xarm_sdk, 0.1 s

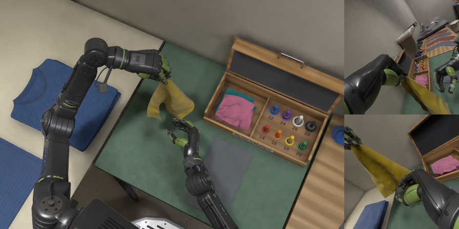R 469 90 1013, 20 95 -25, 98 -20 1, 19, tips 15 30 124, 21 64 125, 4 64 125, -13 65 122, -28 67 110. L 537 142 1199, 18 -44 -88, -34 81 -47, 0, tips 13 -42 124, 22 -49 125, 3 -50 127, -13 -46 122, -28 -49 109. Base. Camera 84 -174 2371, 29 19 -94, 45 -89 -4
right.set_servo_cartesian([468.6, 90.3, 1013.2, 177.9, -75.8, 80.4])
right.set_gripper_position(171)
right.move_thumb(14.8, 29.9, 124.1)
right.move_index(21.1, 64.1, 125.2)
right.move_middle(4.4, 64.5, 125.4)
right.move_ring(-12.7, 65.2, 121.8)
right.move_little(-27.6, 67.2, 109.6)
left.set_servo_cartesian([536.7, 142.1, 1198.6, -151.9, -0.4, -157.3])
left.set_gripper_position(0)
left.move_thumb(12.7, -41.9, 124.3)
left.move_index(22.0, -48.8, 125.2)
left.move_middle(3.3, -50.1, 126.5)
left.move_ring(-12.6, -46.4, 122.0)
left.move_little(-28.1, -49.3, 109.5)
base.move(0.0, 0.0, 0.0)

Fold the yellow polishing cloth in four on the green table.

right.set_servo_cartesian([469.8, 106.0, 1014.9, 178.2, -75.7, 80.6])
right.set_gripper_position(176)
right.move_thumb(14.9, 29.6, 124.2)
right.move_index(21.1, 64.5, 125.0)
right.move_middle(4.4, 64.7, 125.5)
right.move_little(-27.5, 67.1, 109.5)
left.set_servo_cartesian([536.5, 142.3, 1198.8, -151.9, -0.4, -157.4])
left.move_thumb(19.7, -78.3, 103.8)
left.move_index(18.2, -28.6, 115.1)
left.move_middle(5.0, -37.1, 119.6)
left.move_little(-28.0, -50.2, 109.5)
